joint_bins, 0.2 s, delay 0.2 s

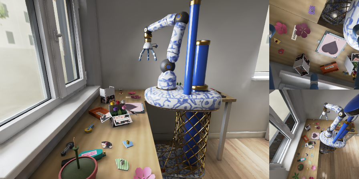R joints -2 -20 -46 116 -14 79 -130, 215 -243 397, 0 0 -100, 0 100 0, 142, tips 0 -82 147, 71 41 147, -71 41 147. Torso joints 553. Base. Camera 176 1044 445, 13 -96 -26, -99 -13 -2

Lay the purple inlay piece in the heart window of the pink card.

138 136 128 139 133 111 162 214 128 132 128 124 125 128 133 125 128 128 128 128 128
